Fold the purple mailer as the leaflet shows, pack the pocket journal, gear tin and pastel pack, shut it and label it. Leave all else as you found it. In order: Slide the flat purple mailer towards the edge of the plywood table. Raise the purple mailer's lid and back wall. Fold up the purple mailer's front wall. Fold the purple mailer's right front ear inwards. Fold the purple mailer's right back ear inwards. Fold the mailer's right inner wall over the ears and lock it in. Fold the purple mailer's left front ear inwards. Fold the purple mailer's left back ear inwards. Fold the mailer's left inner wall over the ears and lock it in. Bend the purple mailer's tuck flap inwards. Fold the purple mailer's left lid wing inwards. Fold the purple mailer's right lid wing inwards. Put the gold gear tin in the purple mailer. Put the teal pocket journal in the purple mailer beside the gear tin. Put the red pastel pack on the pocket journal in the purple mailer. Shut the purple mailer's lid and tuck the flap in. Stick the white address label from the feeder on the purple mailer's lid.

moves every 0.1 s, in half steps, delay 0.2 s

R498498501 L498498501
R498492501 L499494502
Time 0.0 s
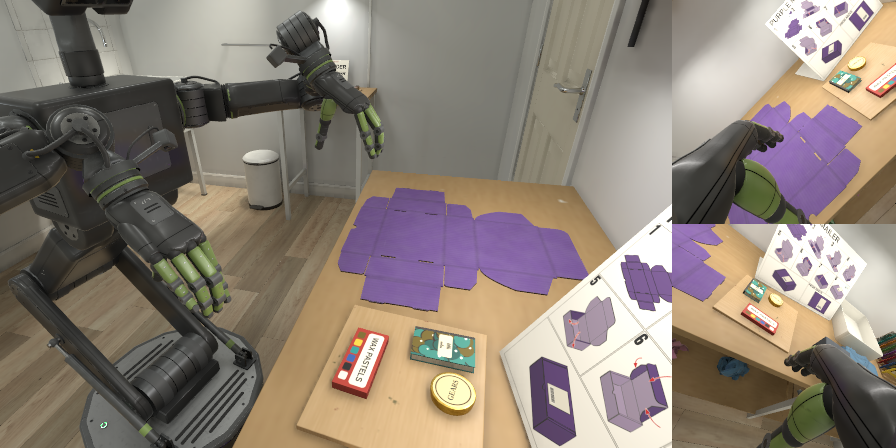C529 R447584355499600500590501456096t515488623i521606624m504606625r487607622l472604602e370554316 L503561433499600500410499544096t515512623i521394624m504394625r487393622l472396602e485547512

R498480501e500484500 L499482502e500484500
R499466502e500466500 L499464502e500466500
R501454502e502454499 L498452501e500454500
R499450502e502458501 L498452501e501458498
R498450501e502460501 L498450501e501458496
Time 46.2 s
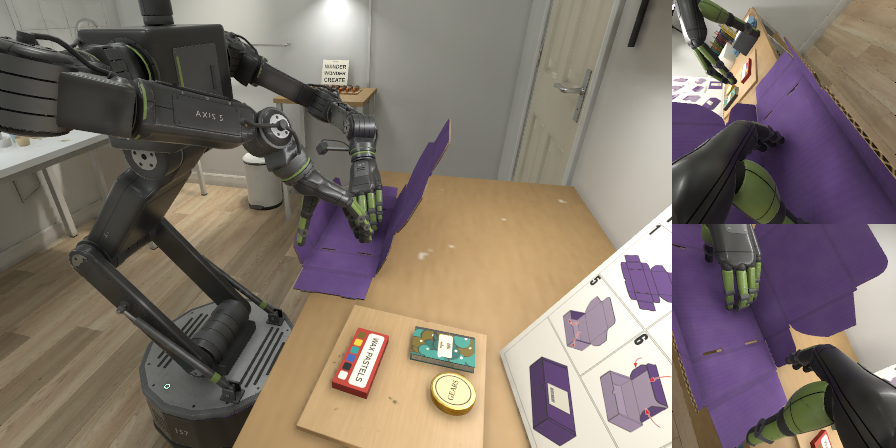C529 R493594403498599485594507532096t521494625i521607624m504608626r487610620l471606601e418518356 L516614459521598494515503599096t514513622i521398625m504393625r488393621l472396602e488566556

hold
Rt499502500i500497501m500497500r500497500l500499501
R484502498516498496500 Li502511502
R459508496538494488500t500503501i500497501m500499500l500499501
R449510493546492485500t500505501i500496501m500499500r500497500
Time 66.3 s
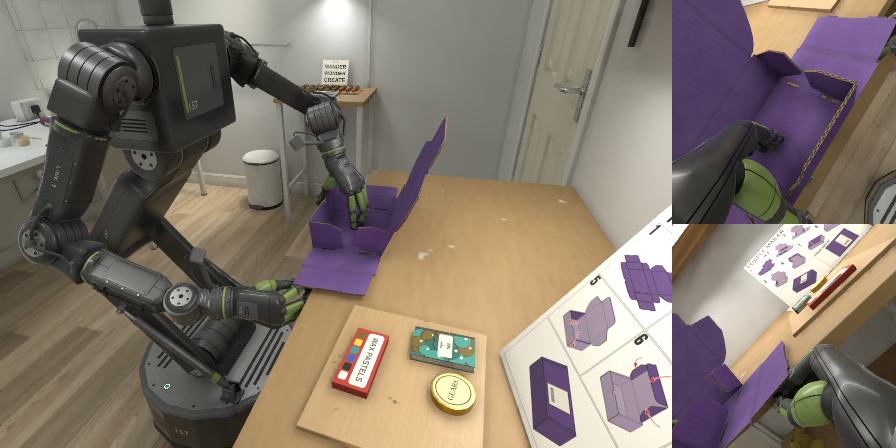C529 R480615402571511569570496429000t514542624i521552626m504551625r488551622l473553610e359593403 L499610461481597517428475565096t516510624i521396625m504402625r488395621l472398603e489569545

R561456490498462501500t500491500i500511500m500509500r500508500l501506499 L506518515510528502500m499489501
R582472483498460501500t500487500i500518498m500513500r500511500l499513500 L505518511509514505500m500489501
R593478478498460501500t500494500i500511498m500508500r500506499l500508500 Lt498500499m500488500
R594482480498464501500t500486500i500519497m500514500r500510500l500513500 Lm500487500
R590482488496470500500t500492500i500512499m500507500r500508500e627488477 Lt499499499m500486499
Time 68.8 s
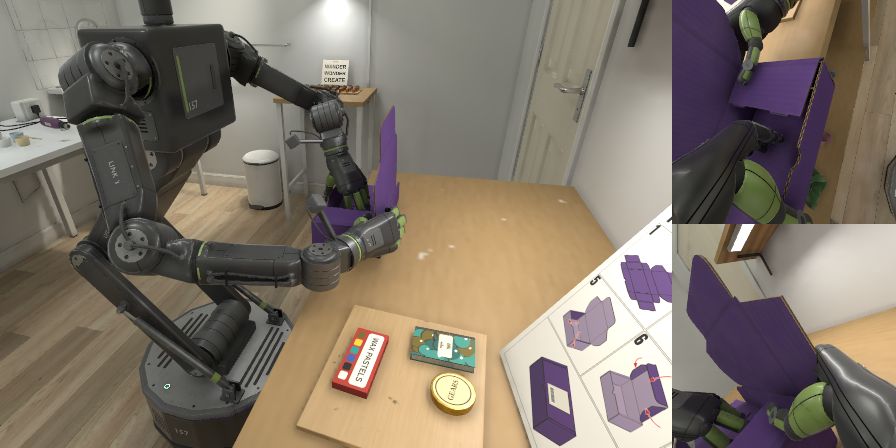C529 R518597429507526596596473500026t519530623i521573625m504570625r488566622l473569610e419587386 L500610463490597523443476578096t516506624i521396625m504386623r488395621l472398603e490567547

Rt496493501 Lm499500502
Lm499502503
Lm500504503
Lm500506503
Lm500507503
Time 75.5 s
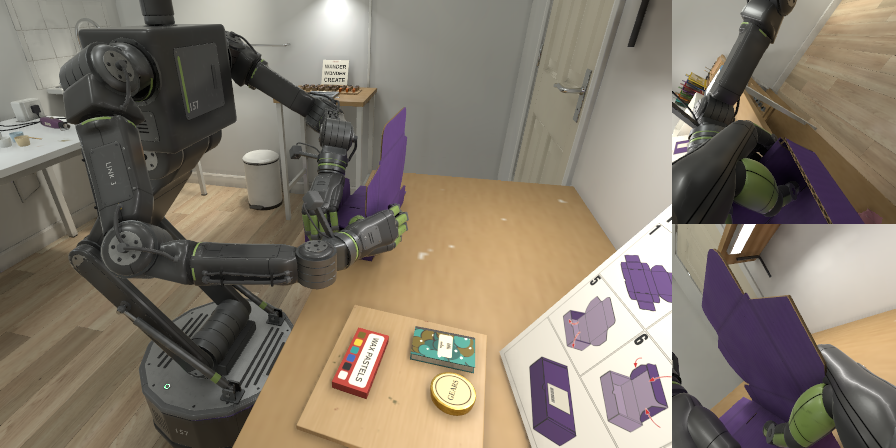C529 R517596428509526596596473499056t515511624i521582625m504582626r488583622l472585609e417587385 L491610429516598492544500590018t516470624i521436626m504437625r488438621l472440609e489568527

Lt502471488i499519493m500508497r500503499l500502499
R496496502 L498498505t503472488i499519493m500508497l500502499
R494494502
Lt503478491i498517494m500507498
Rt499499500
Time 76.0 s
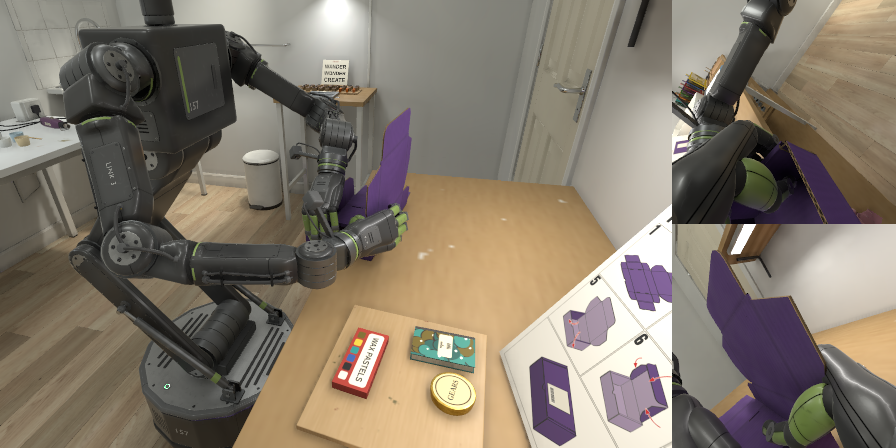C529 R517595428509526596596473499055t515512624i521582625m504582626r488583622l472585609e416587384 L491610429516598492544500590004t515461622i522442624m504442623r488441620l473443608e489568527

Lt504477490m500507498
R499500503 Lt504475489i498518493m501508497
R500508504t500499500
R499518507
R499524507t499498500 Lt504473488
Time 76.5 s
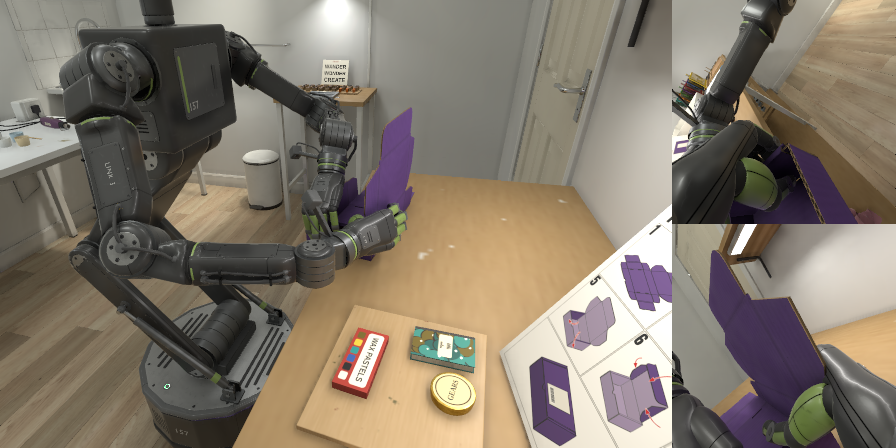C529 R517596428509526596596473498055t515512624i521582625m504582626r488583622l472585609e416588385 L491610429516598492544500590004t515462623i523444625m504443624r488441620l473443608e489568527

R499530509t496498500
R498528510t492497500
Rt490497500
Rt488496499
Rt486496499
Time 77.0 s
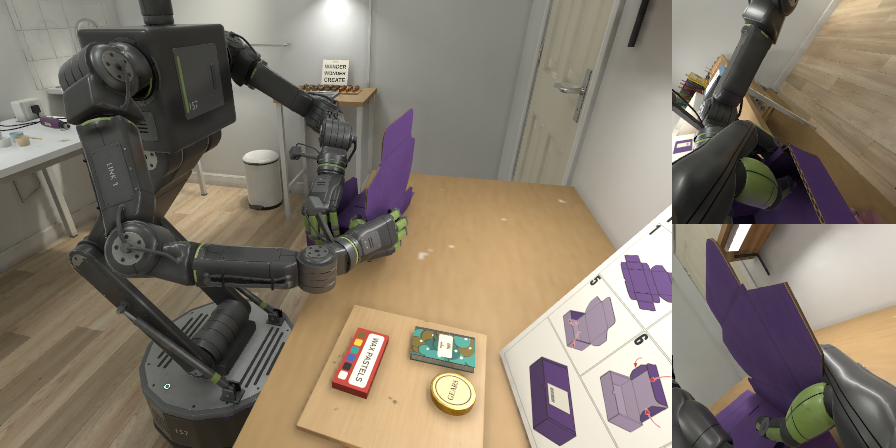C529 R517599428508526596597474499054t526513625i521582625m504582626r488583622l472585609e417588386 L491610429516598492544500590004t516463623i523444625m505444624r488441620l473443608e489568527

Rt483495499
Rt482495499
R494518507t480495499
R492506492500502494500t479495498
R490488472497504493500t477495498
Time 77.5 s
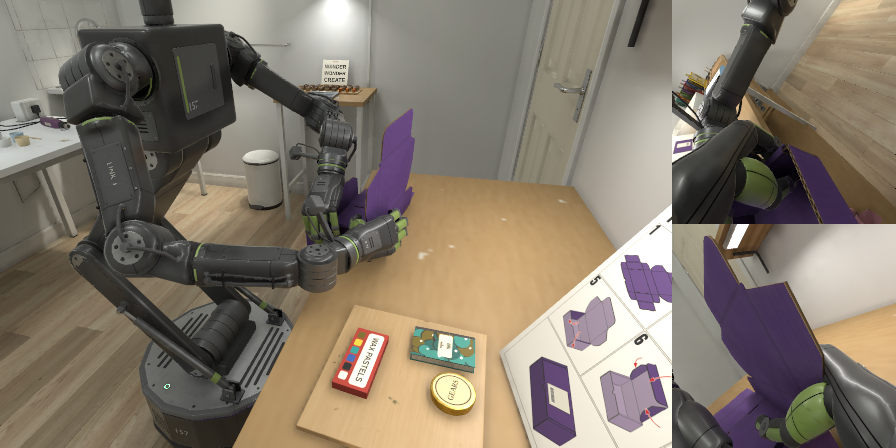C529 R518599428508527596597475499054t525513624i521582625m504582626r488583622l472585609e417588386 L491610429516598492544500590004t516463623i523444625m505444624r488441620l473443608e489568527

R479482439493512488500t476496497
R462480410487518484500e441488462 Lt505473487i497518492m500509495
R450478393481520482500i501499500e430480458 Li497516493l501505499
R448480392477518482500t484492497i501499500m500501499r500501500l500501500e433480465 Lt508472487i496513494m500510496
R445480426467508479500t485488498m500501500e439478469 L506506515503494501500t507471486m500509496r500504499l499507499
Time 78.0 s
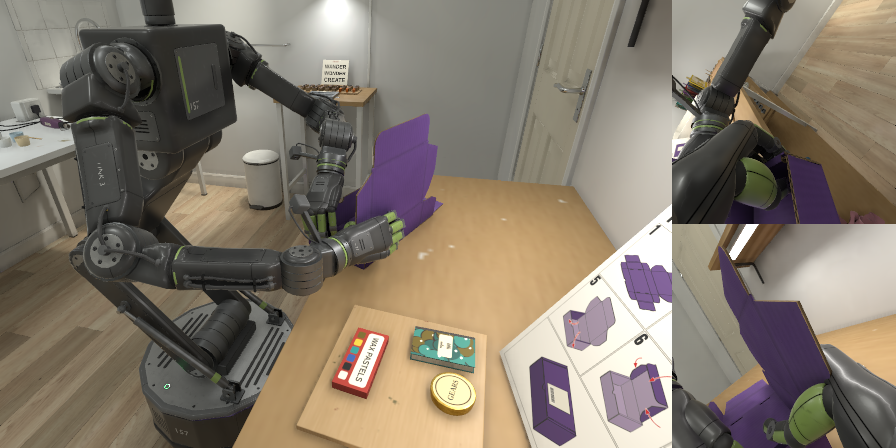C529 R513594414520532592594468491053t512515624i520583625m504582626r488583622l472585609e405585378 L491609428516598491545500589004t513464624i524447624m505442624r487438621l473436610e489568526

R432476468453494476500t491486499i500501500m500502500r500502500l500502500
R429474502448486474500t511498502i500501500 Lt505471486i500516492m500505498r500502500l499503500
R426474505447486477500t515502502i500502500m500502500r500502500l500502500 Lt504473487i501519491
R426476505447486477500t513503502 L502498506
R427478507449486476500 L506498508
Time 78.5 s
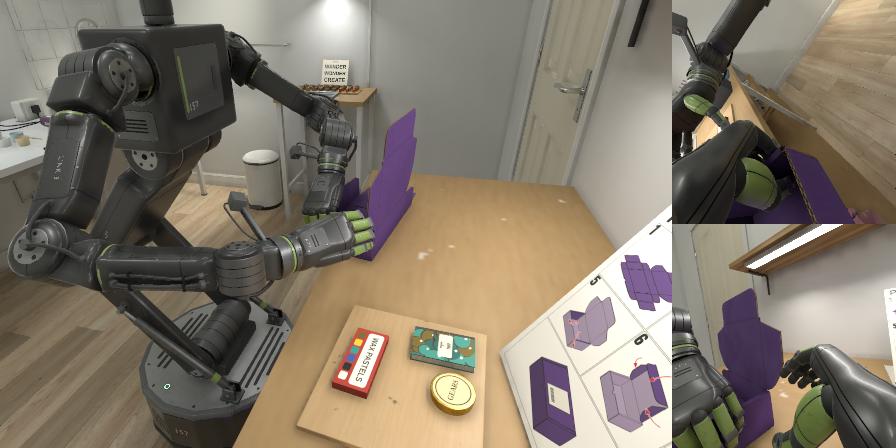C529 R496590402531558575585447506064t506505623i521584625m504584625r488584622l472587609e387577370 L491610429515599492544500590004t513463623i519445625m505444624r488441620l473441609e489568528

R453484507467492484500 L507498512t504473488i503519491r500502500l500502499
R483492505489496494500t501501500 L508498514
L508498514
L508498514t501472487i496516493r500502499l499501500
L504498509
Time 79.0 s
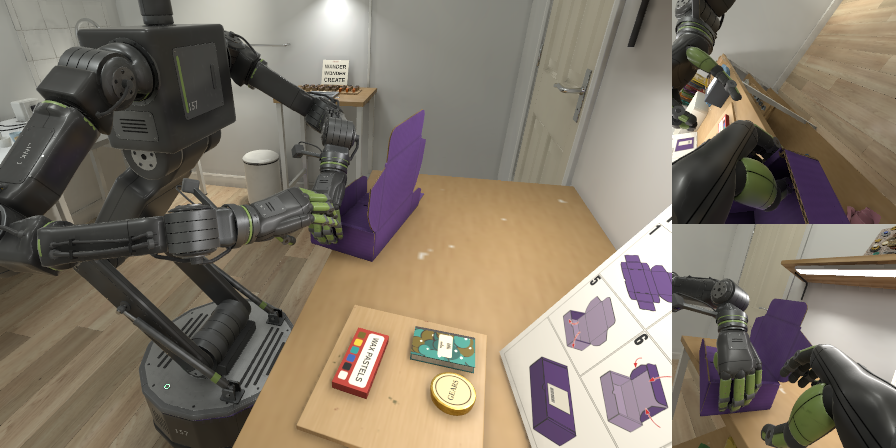C529 R484586402535574557575442530062t515508625i521585625m504585625r488585622l472588609e377571367 L493610432515598492543500590003t513464624i525446624m505444624r488442621l474442609e490568530

hold
hold
R503496518499512503500e490484491 L494498502500492500500t500483494i498510496m500503499r500501500l500501500
R510494533499522503500e486474487 L491498504500486500500t500497499i500502499m500501500l500501500
R505492528500516500500e490482491 L490498507500484500500t500502500i501498500m500498500r500498500l500498500
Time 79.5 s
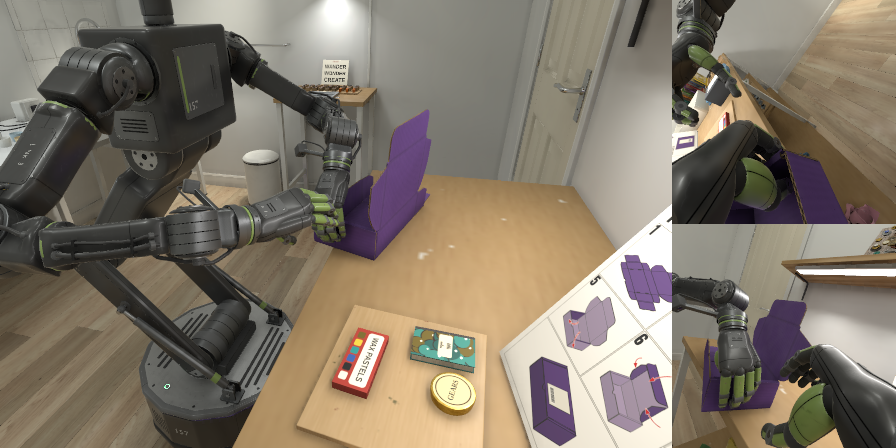C529 R485587402535574557576442529062t515509625i521585625m504585625r488585622l472588609e376570367 L494610433516598493543500590004t512464623i523446625m505444624r487442621l473442609e490568531

Re497494497 L489498505500484500500t501500500i501499500m500499500r500499500l500499500
L493498503t501501499i500497500m500497499r500497500l500498500
Lt501503499i500495500m500496500r500496500l500498500
Lt502507500i499490501m500493501r500493500l499492500
Lm500494501r500495500
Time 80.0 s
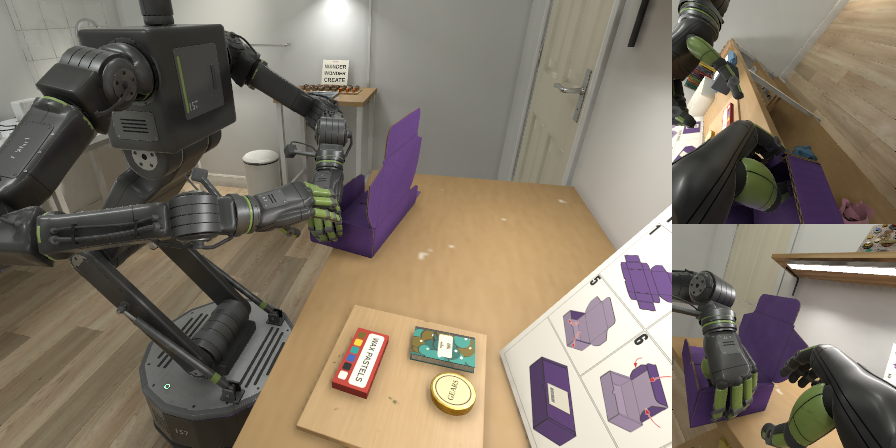C529 R486586406540574554579442522062t515509625i521585625m504585625r488585622l472588609e375568365 L492610433516599495532500595010t512467624i523444625m505441624r487439621l474439609e489569532

Lt502503501i498494501l499494500
L498490501t501503501i499495500m500496500r500497500l499496500
L497458499e514478496
L497420499t500504500i500495500m500495500r500495501l500496500e523460492
L498404501
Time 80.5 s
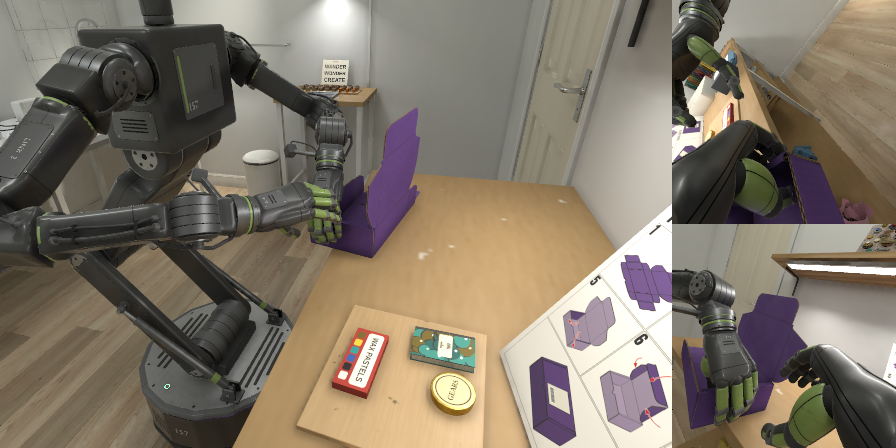C529 R486586406540574554579442522062t515509625i521585625m504585625r488585622l472588609e375568365 L492608433516599495532500595026t515474624i521433626m504433625r487432621l473430609e490567532

R501498508496498500500t500498500i500502500m500502500r500502500l500501500 L499410507t500504500i500496500m500495500r500495500l500495500
R516498532481494501500 L517440534496504502500
R533498558464490502500m500501500 L535472561493510505500
R541498572454488500500t500498500i500502500m500502500r500502500l500501500e585484479 L545486575492514508500t500503500i499497500m500497500r500498500l500497500
R544500579450486499500e597528509 L547490580491516508500l500498500
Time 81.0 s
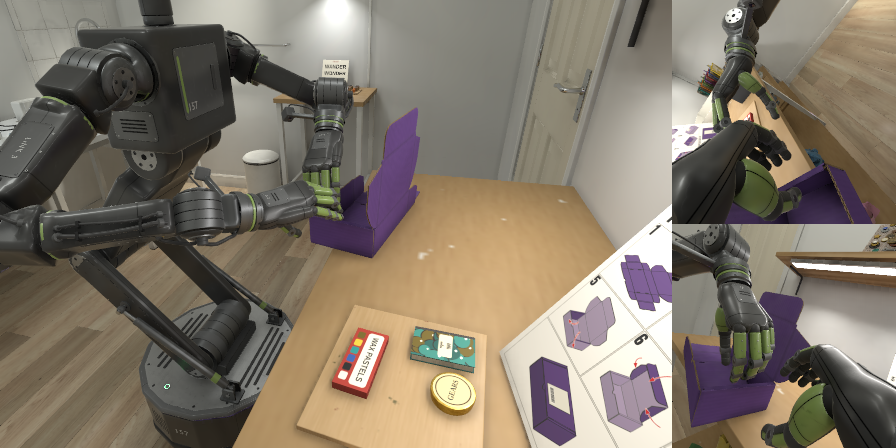C529 R488586410537580548578445530065t515507625i521587625m504587625r488587622l472589609e383563361 L494588437516598492535502594037t515479624i522427626m504427625r487426621l473424609e494559537

R547500586446486501500i500501500m500501500 L551494589491518508500i500498500
R552500591440486502500t500498500i500502500m500502500r500502500l500502499 L556496596489518509500t500504500i500497500m500497500r500497500l500497500
R557500600433482500500 L563502608487514514500
R558510597435482499500t500497500i500503500m500503500r500503500l500504498 L566506615481510521500t501505500i500496500m500496500r500495500l500496500
R552528582444486500500 L566512620479504526500
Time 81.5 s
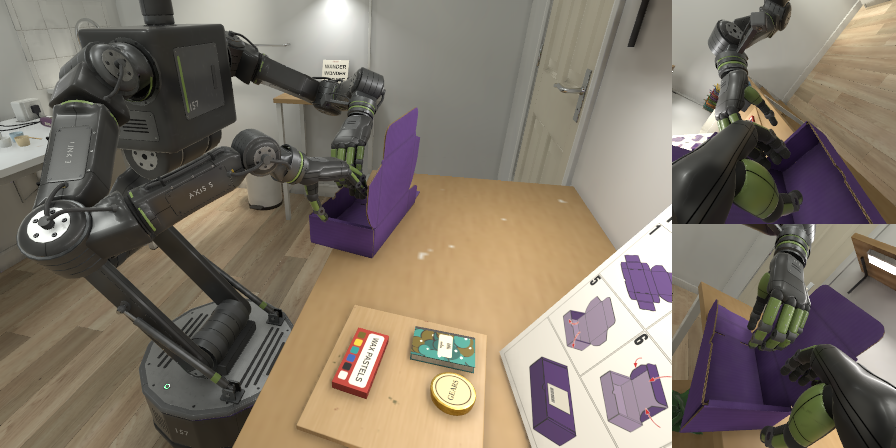C529 R502588432532594507572471563069t515505625i521589625m504589625r488589622l473589609e418573371 L508586461505598481548515586044t514483624i521423626m504423625r487423621l473421610e491560558

R539552555459490500500t500496500i500504500m500504500r500504500l499506498 L561516620478502529500t500504500i500496500m500496500r500496500l500496500
R526576520l499506498 L551520615476500532500t500503500
R514588496497498497500t500497500l499506498 L535522604479488537500t500503500i500497500m500497500r500497500l500497500
R505582491 L514522590483466546500e466516547
R501566493 L497524580486452554500
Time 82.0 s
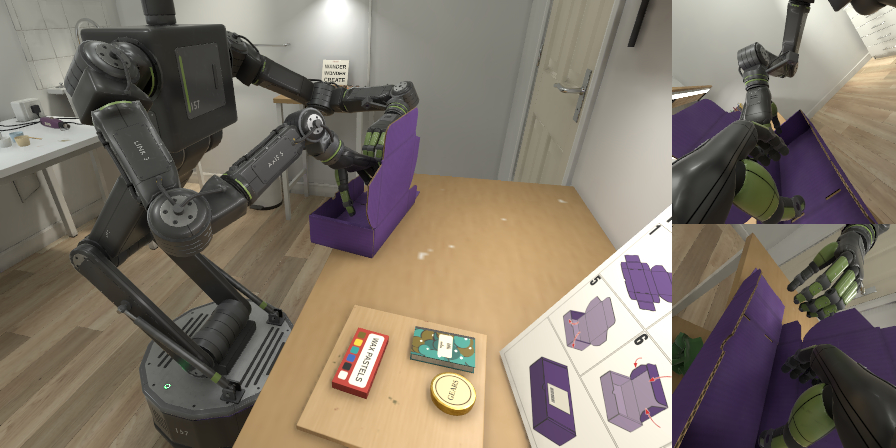C529 R514602446532591475565498576078t515501625i521594625m504594625r487594622l472594608e434578385 L524590493479589459540546579055t515488624i521418626m504418625r487418621l473415610e484565569

R499550498 L486528580489448557500t500501500i500499500
R497532499500500500500 L482530579487448557500t500501500i500499500m500499500r501499500l500499500
R496528495t502502500 L483530577487448557500t500501500i500499500
Rt504503500i502502500 L486526560492458547500r500499500e429514547
Rt506504501 L494512526497480523500
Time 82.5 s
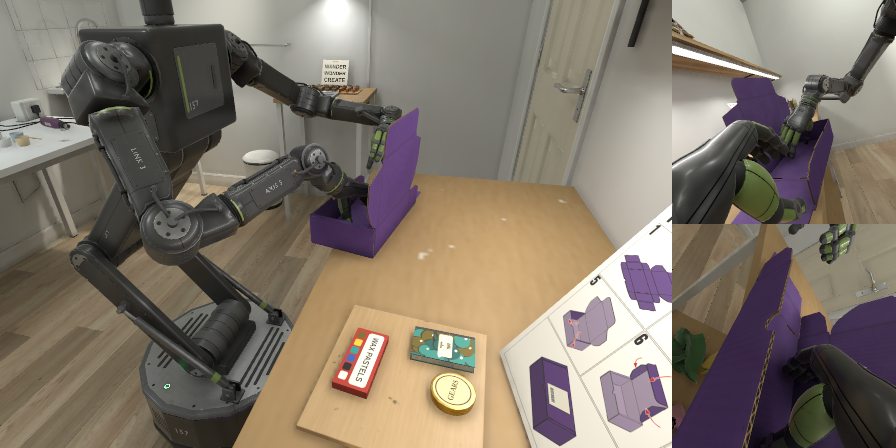C529 R514613446534591475565496576081t511497624i519593625m504594625r487594622l472596607e431581386 L522597516463565433474562574058t515490624i521416626m504416625r488416621l473413610e465570588

Rt507504501
Rt508504501i503503500 L503498497500500500500
Rt508505502i504503501
Rt509505502 L501500497
Rt509506501i505503500
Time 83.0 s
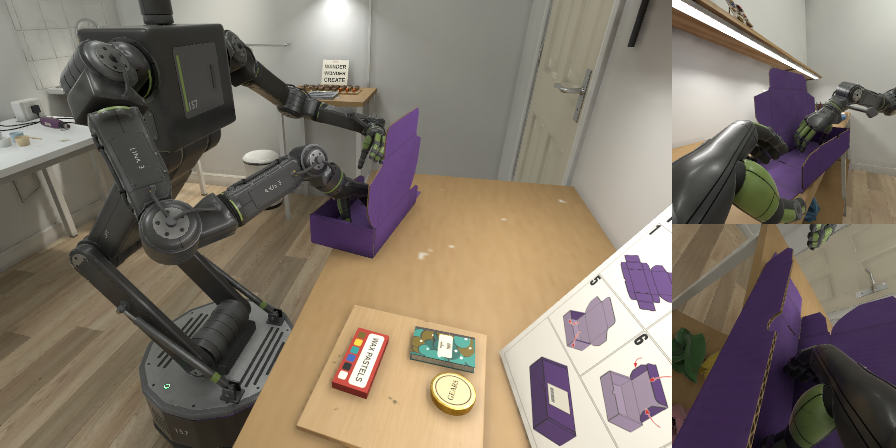C529 R514613446534591475565496576081t511497623i519593625m504594625r487594622l472596607e431581386 L520599521464557426454558567059t515490624i521416626m504416625r487415621l473413610e460571591

Rt510506501
Rt506505501i503502500 L504502494
Rt503509501i501498500m500498500 L505502491
Rt503508501m500499500 L504502494
Rt503507501i501499500
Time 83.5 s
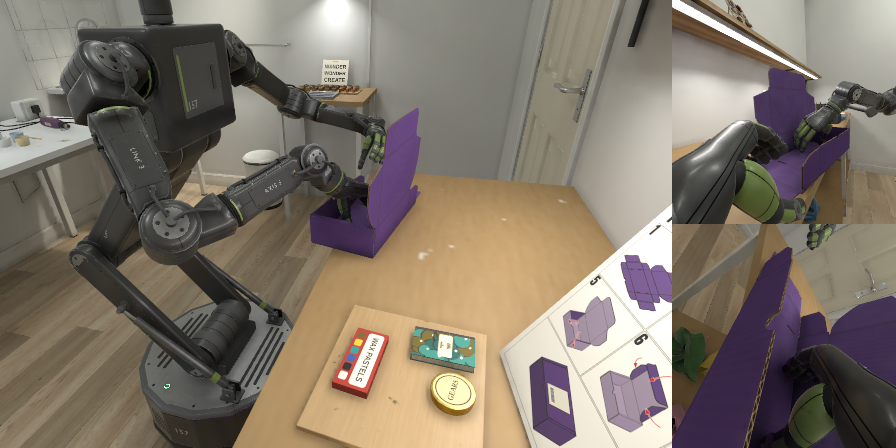C529 R514613446535591476565496576081t512497624i519593626m504594625r487594622l472596607e431581386 L520599521464557426455558568059t515490624i521416626m504416625r487415621l473413610e460571590

Rt504506501
Rt504505501m500501500
Ri503500500 Lt500501500i500499500
Lt500504501i500494501m500497501r500504500l500501500
Lt500512501i501488501m500491501r500519492l501513500
Lt500517499i502482499m501484500r502540472l505537490
Lt500517498i502485498m502482500r502537455l506545468
Li502491498m502487499r503521456l504531453
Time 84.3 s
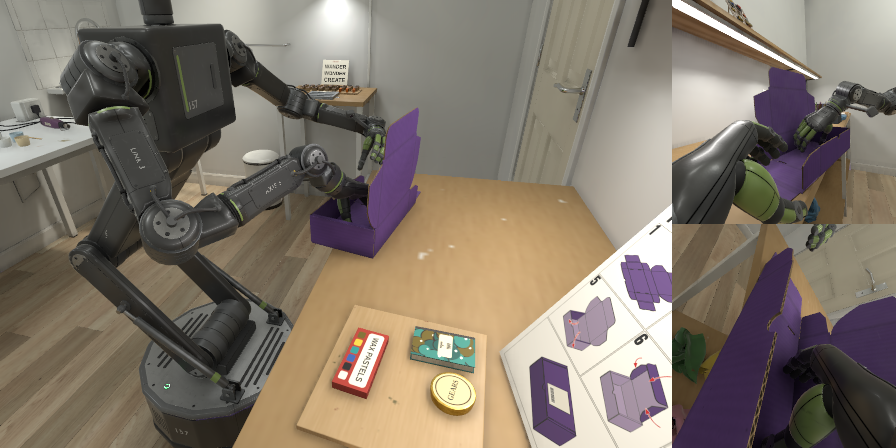C529 R514614446534591475565496576081t511497624i518593625m504593625r487594622l472596607e431581386 L520599521464557426455558568075t515499626i522406627m504410626r487429617l474422610e460571590

Lr501506474l502511465
hold
Lr500500498
Lr500500498l501500498
Rt504504501
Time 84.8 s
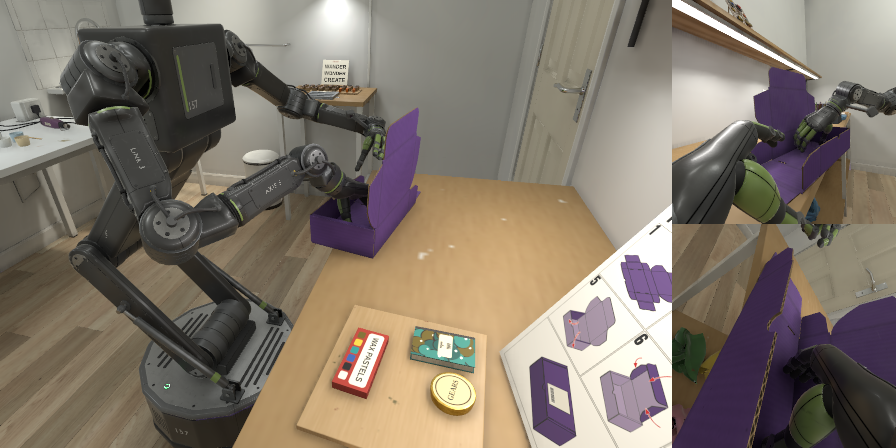C529 R514614446534591475565496576081t511497624i518593625m504593625r487594622l472596607e431581386 L520599521464557426455558568096t515512623i524394624m506394625r490460567l479462563e460571590

Ll500500498
hold
Ri503501501 Ll500500499
Ll500499499
hold
hold
Rt504503501 Ll500500499
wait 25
L501498497505500491500t500494502i500501500m500501500
L499498498510498483500t500487503i500504501m500504500r500500499l501500499
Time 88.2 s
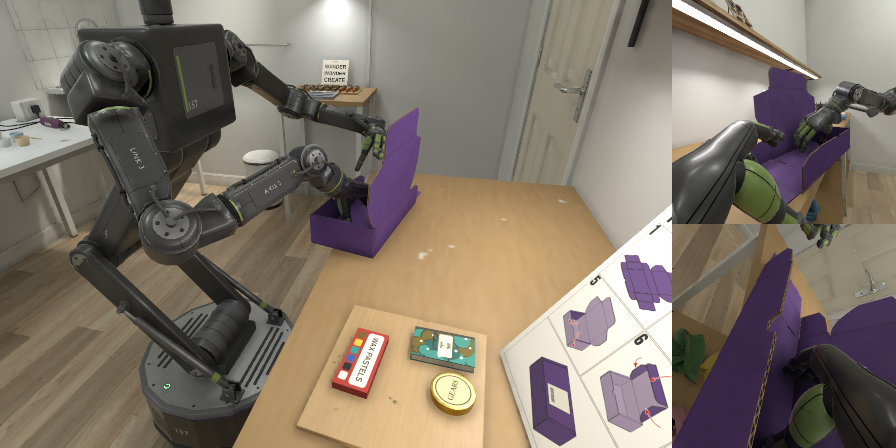C529 R514613446535591476565495576081t511497624i518592626m504594625r487594622l472596607e431581386 L520599521464557426455558568096t515512623i524394624m506394625r490460566l478461559e460571590

L497496499514496481500t500492501i500508501m500505500r500499500l501500500
L497498499514496481500t500496500i500513501m500510500
L499496498511498480500t500499499i500506500m500511500r500500501
L499498498511498480500t500492500i500508500m500512500
L499498498513496479500t500491500i500504500m500505500
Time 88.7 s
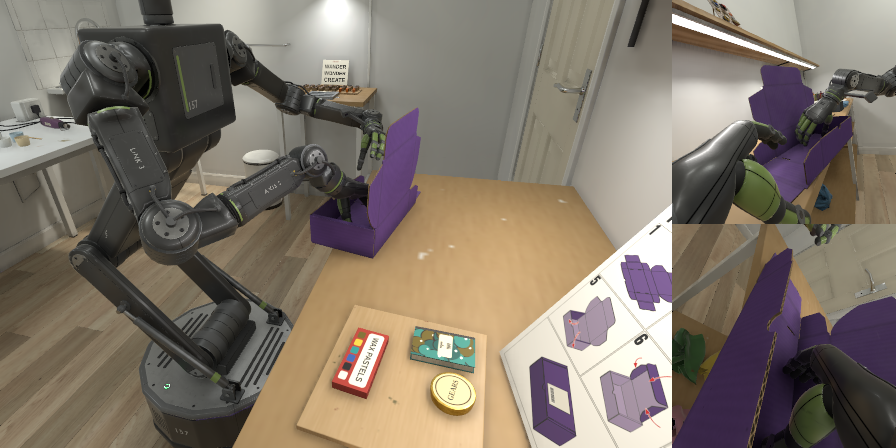C529 R514613446535591476565495576081t511497624i518592626m504594625r487594622l472596607e431581386 L520599521474568431461558572085t515502625i524403626m506400625r490460566l479461559e458569594

L499498498513496479500t500491500i500510500m500509500
L499498498511498480500t500496500i500504500m500505500
L501500497512498482500t500492500i500509500m500510500
L503498497512496482500t500496500i500502500m500502500r500500499
L502498495511496480500t501487499i499506500m500505499r500500497l500500498
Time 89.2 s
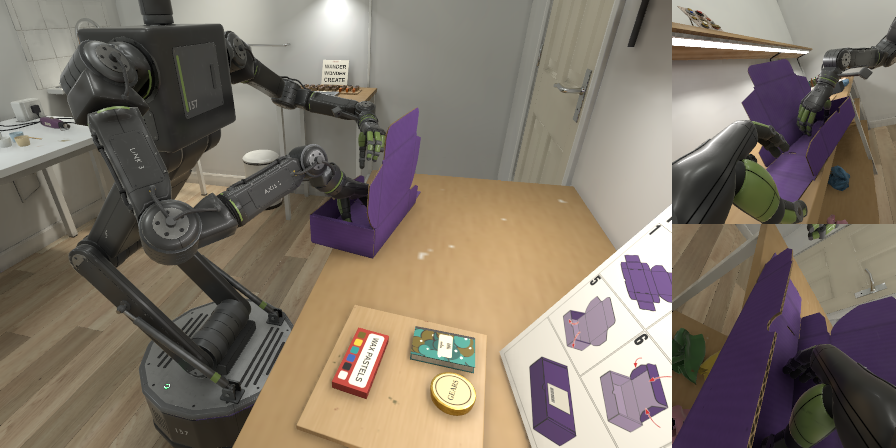C529 R514613446535591476565495576081t511497624i518592626m504594625r487594622l472596607e431581386 L520599521491580440472556578062t515492625i524415626m506415625r490460566l479461559e454564599

L502498495513498479500t500493500i500509500m500505500r500500499l500500501
L506498493514498481500t500490500i500512500m500512500r500500501l500500501
L517498484516500482500t499491500i500512499m500511500l500500501
L533498475521502483500t500490500i500510500m500512500
L553496462525504483500t500490500i500505500m500507500
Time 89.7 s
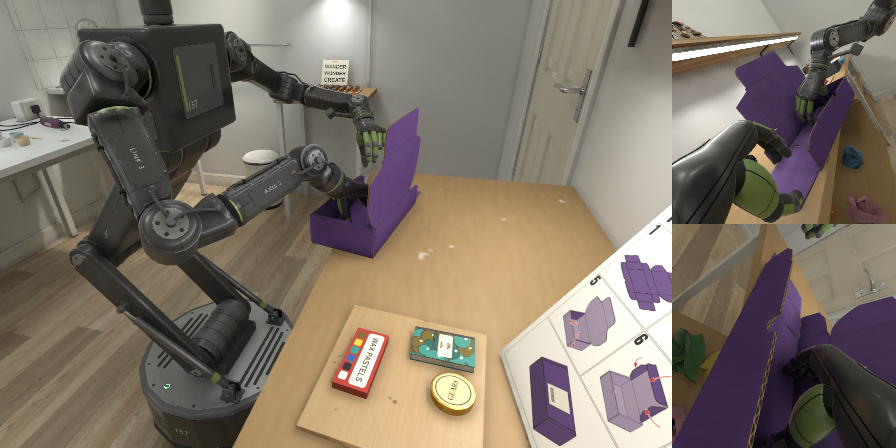C529 R514613446535591476565495576081t511497624i518593626m504594625r487594622l472596607e431581386 L521599521509587451480550584036t515479624i524428626m506427625r490460566l479461560e453560602

L569496451528506484500t500493500i500509500m500509500e572504454
L575496447530506483500t500494500i500505500m500505500
L577500446531506485500t500496500i500505500m500505500
Rt504504501 L579510440521506489500t500496500i500505500m500505500
L584522436514504492500t500495500i500505500m500505500
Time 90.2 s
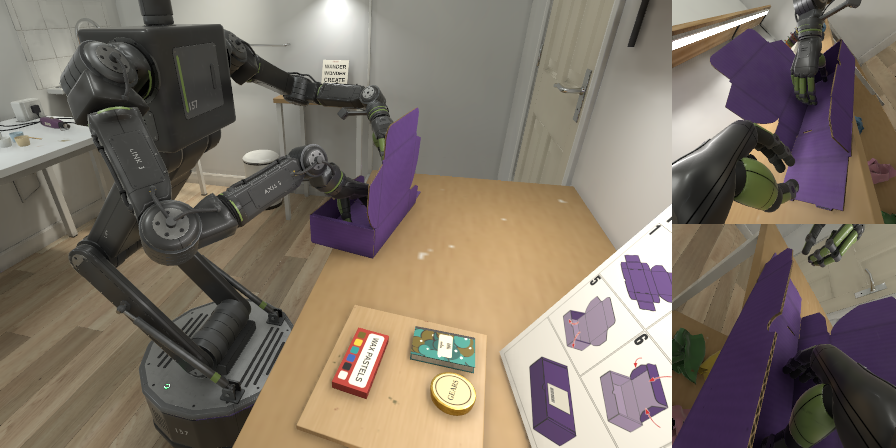C529 R514613446535591476565495576081t511497624i518593626m504594625r487594622l472596607e431581386 L538598510521594473491529595012t515467625i524440625m506440625r490460566l479461560e472562588

L581538435t500495500i500506500m500505500
L569550443503500497500t500495500i500506500m500505500
L538558467t500495500m500505500
L509558492t500492497i499505498m500504498r500500499l500500499
L490540507t502481492i497510496m499509495r500500497l500500498
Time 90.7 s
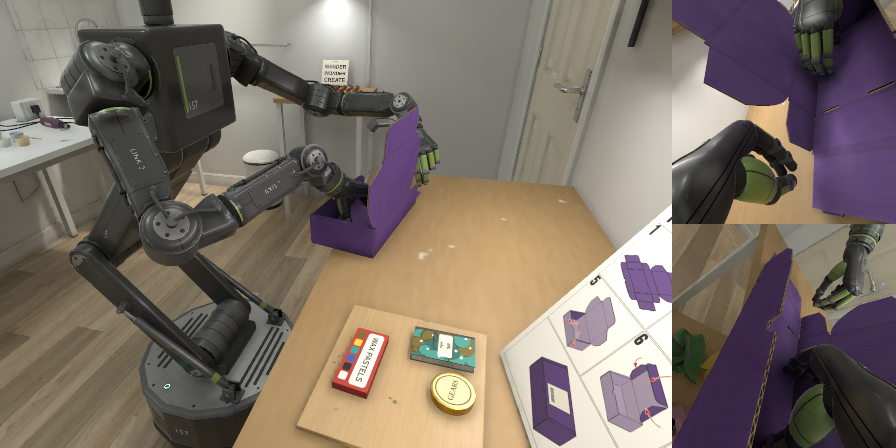C529 R514613446535591476565495576081t511497624i519593626m504594625r487594622l472596607e431581386 L558608495525595481495520598000t515460625i524447626m506447625r490460566l479461560e485566565

L482512510500498500500t502478490i497511495m499510494l501500497
R497526493500496504500 L474506515501494502500t504472486i496515493m499514492r500500497
R495526493500490504500 L469506520501490502500t504471485i496516493m499514492r500500497l501499497
R491526495500488504500t504504501 L468508522500488500500r500500497
R491526495500488504500 L466508521499490503500i494515493r500500497l500500498e472496547
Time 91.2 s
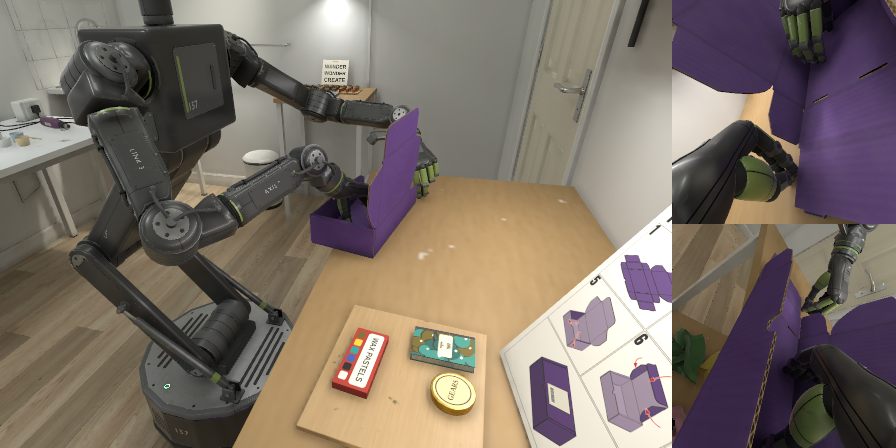C529 R514613446535591477563496577081t511497624i519593626m504594625r487594622l472596607e431580385 L555614497526595482492521598000t515453623i525450625m505451624r490460563l479461557e480569570

R491526495500488504500 L465508519499490503500m500510494r500500497l500500498
R491526495499488503500 L465508519501488502500l500500498
R494526496497488503500i502500500 L465508519502488504500t503482490i494510495m500508495r500499497l500499498
R494526496498488505500 L467508518502490504500t500491495i496505497m499504498l500499498
R493526494498488505500 L466508517501490502500t499497498i498503499m500501500r500499497l500499498
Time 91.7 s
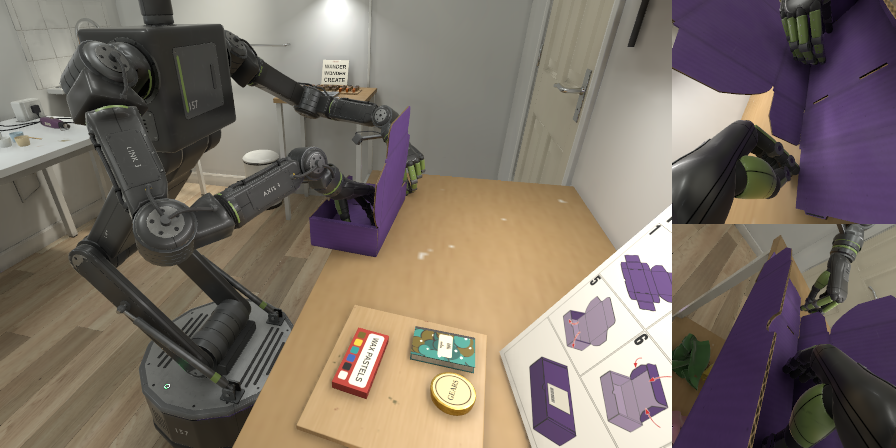C529 R512613447538590481554495584081t510498624i519593625m504594625r487594622l472596607e430578383 L547613502529595485481521596000t516450622i526452625m506453623r490460558l479460553e474568581

R491526495500490504500 L469502515501490502500t499505501i501502500m500497502l500499498
R493526494500494504500 L484478509502492504500i501501500r499498500l500499499
Rt505503501 L498450501t498504500m500497502r499499502l500500502
L488436507500500500500i500501500r500499503l501501503
L463442520t498503500m500497502r500500503l501501503
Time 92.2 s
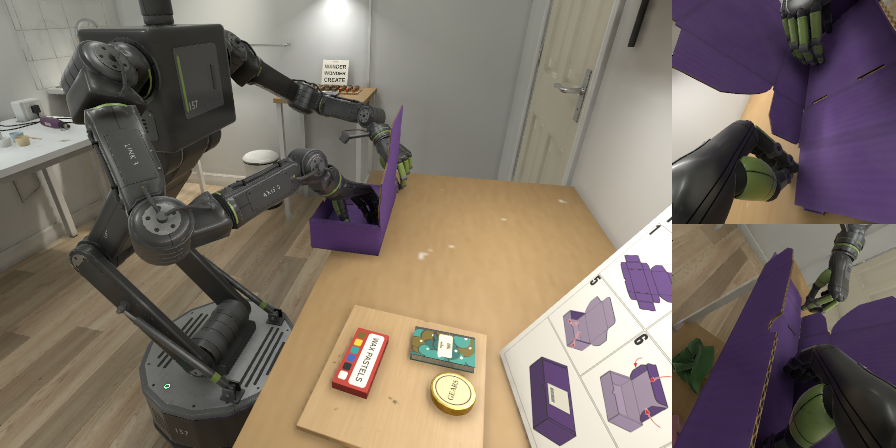C529 R512614447539590484547496588081t510497624i518593625m504594625r487594622l472596607e430577381 L541610506529595488472521594000t515452622i525450626m505452624r490458556l478458551e470565587

R498526494 L438454533
L423462539t498503500m499496502r500501502l500500501
L418466541
Ri503501500 L422470537t499503500i501500500l500500501
L455482521t499503501
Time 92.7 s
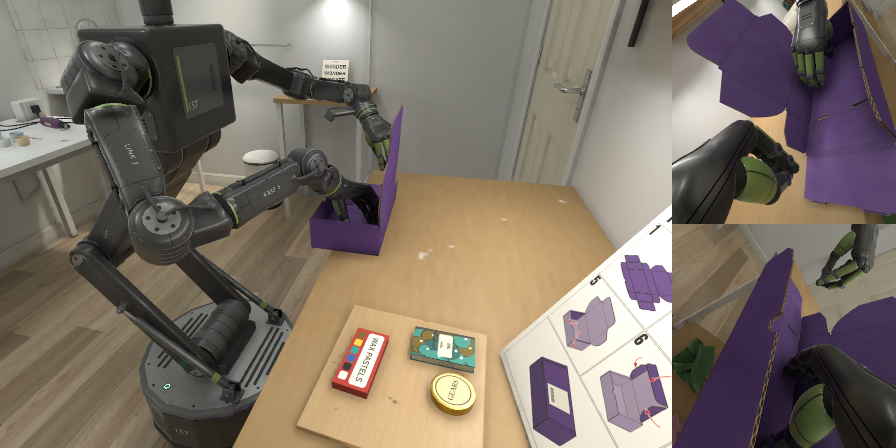C529 R512614447539590484547495588081t510497624i518593625m504594625r487594622l472596607e430577381 L527596514530595488473521594000t515453621i525450626m504452624r490459560l478459554e459552602

L487494505t499503501i500499500
L503500497
hold
Li500501500
Li500501500
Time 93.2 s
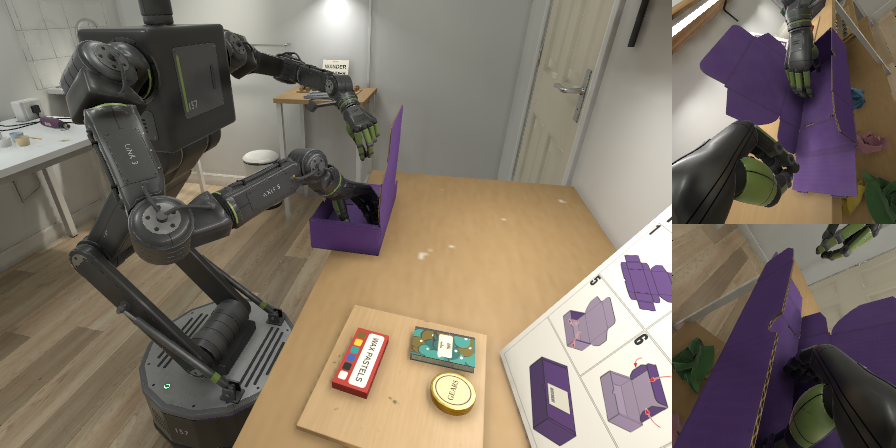C529 R512614447539590483547496588081t510497624i518594625m504594625r487594622l472596607e430577381 L518593518529595487473521594000t515454621i526449626m504449625r490459560l478459555e455546606

L504500498
L504500500t499501501m500501500
Lt499500501i499501500
Lt499495499i499503499m500503499
Lt499500500i499501499m501501499r500499499l501500499
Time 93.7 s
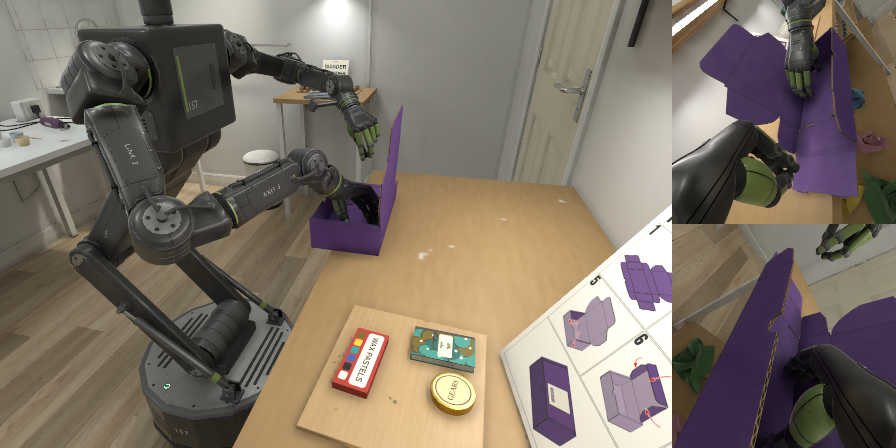C529 R511614447539590483547496588081t510497624i518594625m504594625r487594622l472596607e430577381 L518593518529595487473521594000t514456621i526449626m504449626r490459560l478459555e455546606

Lt499500500i499501500
L493502499491500508500t499502500i500499500m500500499l501500500
L476506504473498522500t499506501i501496501m500496500r500500502l500500502
L466510508460494530500t499509502i502492502m500494501r500501505l500500503e465484519
L466510508459492531500t499518502i500484501m500484502r500500504l500500503e461504515
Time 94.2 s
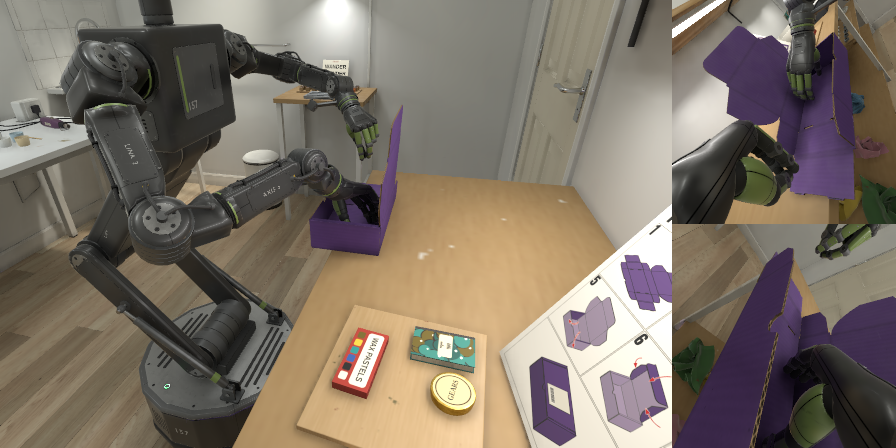C529 R512614447539590484547496588081t510497624i518594625m504594625r487594622l472596607e430577381 L515594518522595478470528591000t514456622i525449626m504448625r490458560l479459555e453543608

L466510508460494530500i499490499m501487500r500500502e461518510
L468508507460496530500t501510500i499491499r500500502l500500502
L465512504457496531500t501505500i499495499m501496499l500501501e450554500
L458516503447492538500t501507501i499492500m501493500e421604482
L451520501443488546500t501507501i499492500m501493500r500501501l500501501e399630462
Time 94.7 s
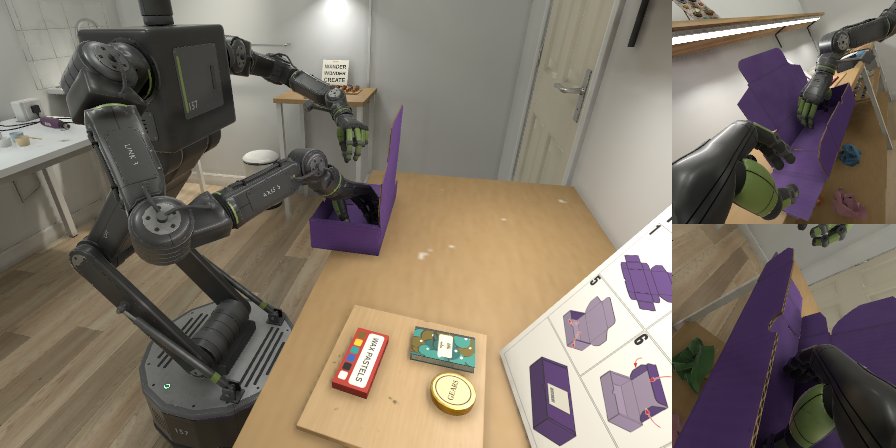C529 R512614447539590483547496588081t510497624i518594625m504594625r487594622l472596607e430577381 L505596519499582443454550574026t514474623i525433626m505432626r490459565l478460558e441550610

L451524492451482553500t501506501i499493500m500494500e404610454
L458524477461476562500t501503500m500497499e420572460
L462526462470472567500e437536474
L463526455475468569500e445520482
L467526453478468570500
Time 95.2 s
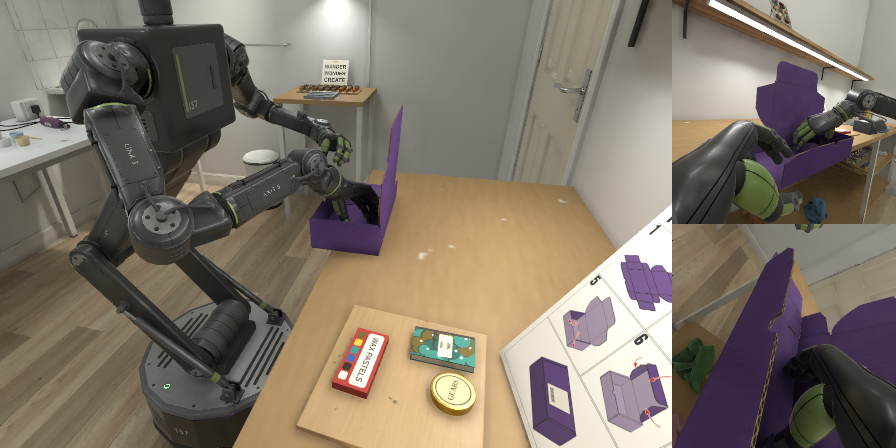C529 R511614447539590483547496588081t510498624i518594625m504594625r487594622l472596607e430577381 L491601514482544412417540537042t515481624i524425626m506425625r490460566l478461559e418574601

L481522454480472561500
L515512463490486533500
L548502471
L564500471
L560500466502504499500
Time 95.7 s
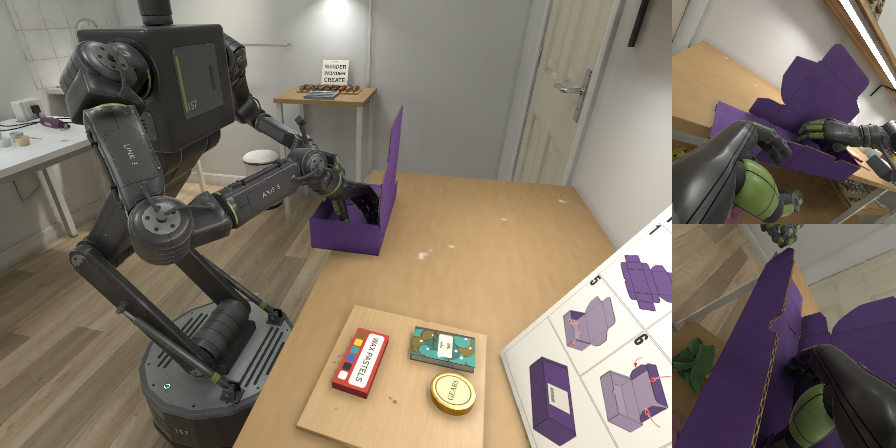C529 R511614447539590483547496588081t510498624i518594625m504594625r487594622l472596607e430577381 L491604504485523404402506517042t515482624i524424626m506425625r490460566l478461559e418577598

L545500462500506500500m501499501
L526500454
L504500448
L492500445t500498500i500502500m500501500
L493498447503500501500t501489499i500507499m499506499r500500498l501500499
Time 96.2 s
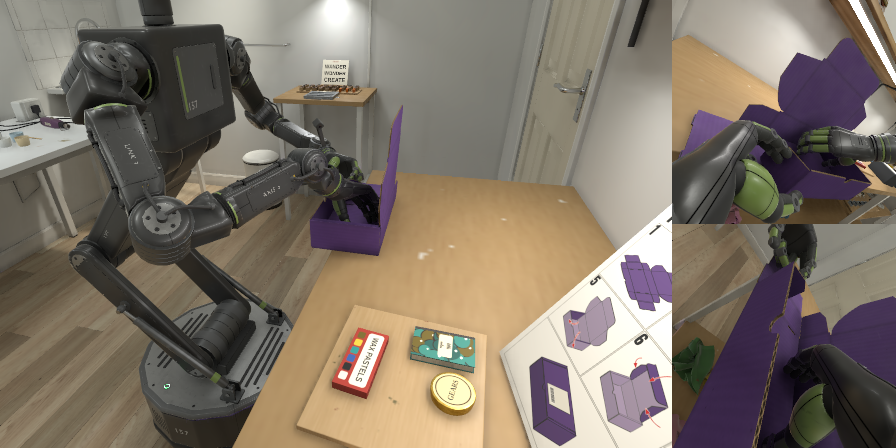C529 R511614447539590483547496588081t510497624i518594625m504594625r487594622l472596607e430577381 L500604493483523404402507519042t515482624i524424626m507424626r490460566l478461559e432581594

L498498449502500504500t502481496i499511498m499510497r500500497l501500497
L498498455502500504500t502477494i499512497m499511496
L497500467502500504500t500491498i499505499m500504499r500500497l501500497
L499500483t500495499i500504500m500503500r500500497
Lt501495499i500503500m500503500l500499498
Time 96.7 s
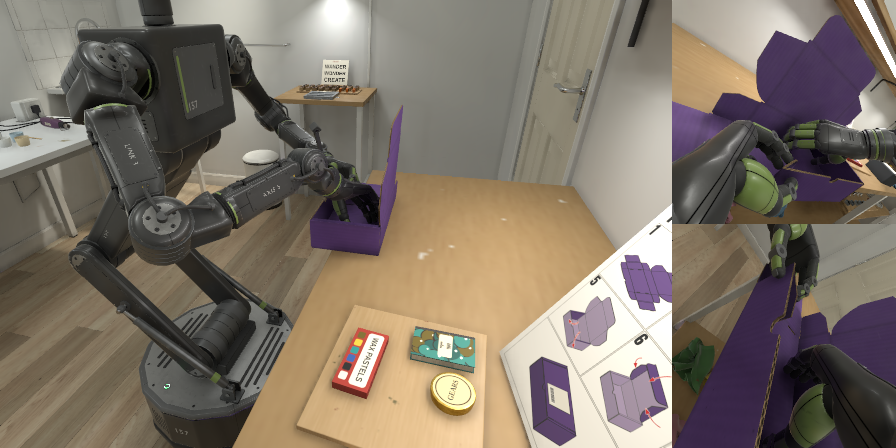C529 R511614447539590483547496588081t510498624i518594625m504594625r487594622l472596607e430577381 L498604481482524405402504519013t516464621i523437623m506435622r490460563l479461556e441581592

L503500497t501492498i500505499m500505499r499499498
Lt501490497i500505499m500505499l500499499
Lt501489497i500506499m500504499r500499498l500499499
Lt501494499i500503500m500501500r500500499
Lt501500500i500499500m500498501r500500501l500501500
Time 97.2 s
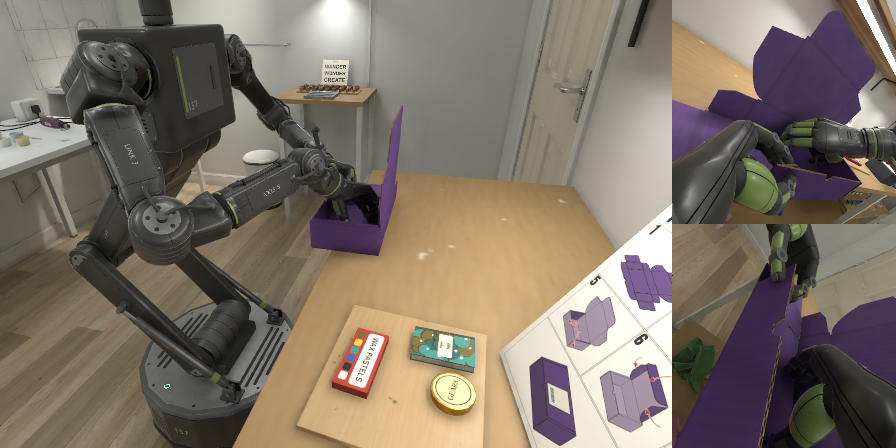C529 R511614447539590483547496588081t510498624i518594625m504594625r487594622l472596607e430577381 L497604480482524405402504519007t516463621i523441623m506441622r490459560l479459554e442581592

Lt500503500i500496500m500496501l500501501
hold
hold
hold
L503500503t500501500i500499500m500499500
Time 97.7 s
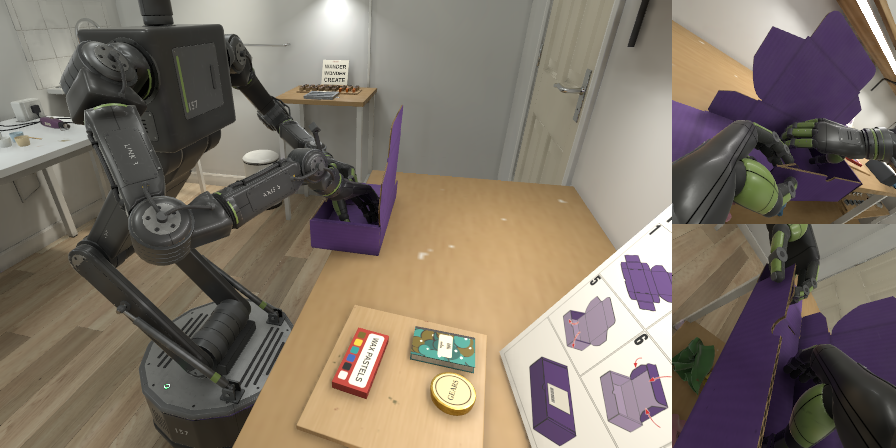C529 R511614447539590483547496588081t510498624i518594625m504594625r487594622l472596607e430577381 L498604480482524405402504519013t515466622i523437624m506438623r490459561l478460555e442581592

L510502518
L516502532t500507501i500493501m500494501r500500501l501500501
L521502543t500511502i500491501m500492502r500500502l501501502e481492512
L528500556t500513502i500489501m500491502l501501503
L539500577500502496500t500509501i500494500m500493501r500500502
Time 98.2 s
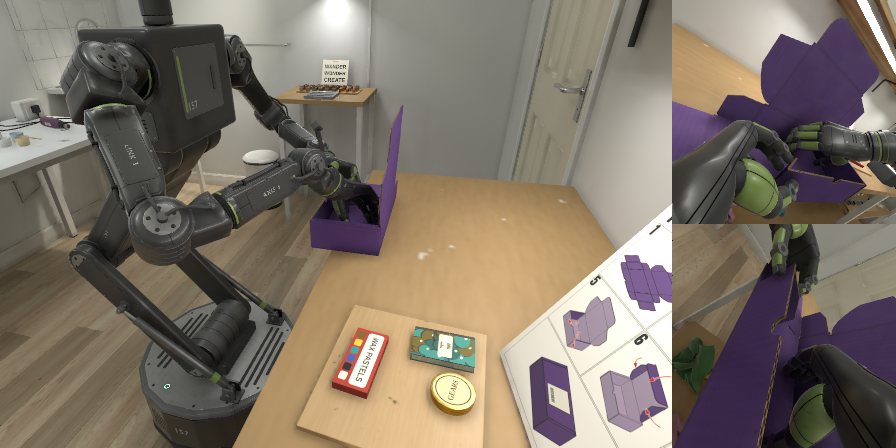C529 R511614447539590483547496588081t510498624i518594625m504594625r487594622l472596607e430577381 L500604487482524405402504519026t515473623i523430625m506432624r490459562l479460556e439580593

L556498581t500504501r500500502l500500502
L589490551500502500500r500500502l500500502
L618482522500504504500t500501500r500500502e585492479
L628480509i500500501e598490469
L607482507502502504500e580490468
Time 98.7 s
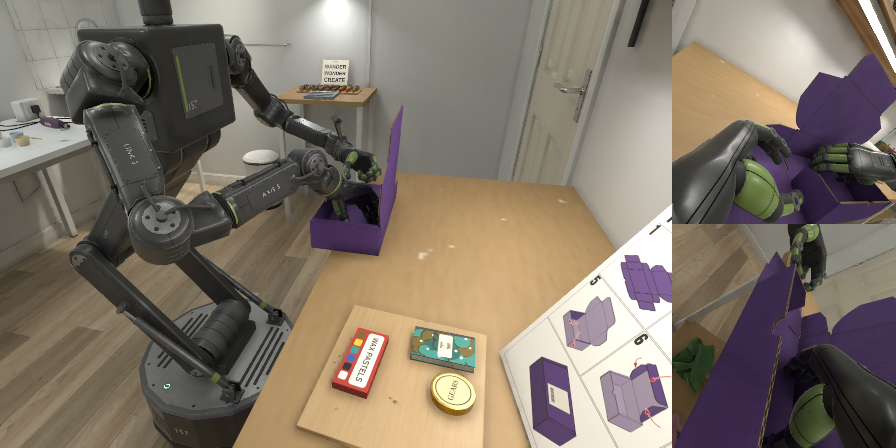C529 R511614447539590483547496588081t510498624i518594625m504594625r487594622l472596607e430577381 L520602503480524405402505522041t515481624i523425625m506425625r490459565l479461559e445578593

L557490502e542494480
Le511496495
hold
hold
L502500499
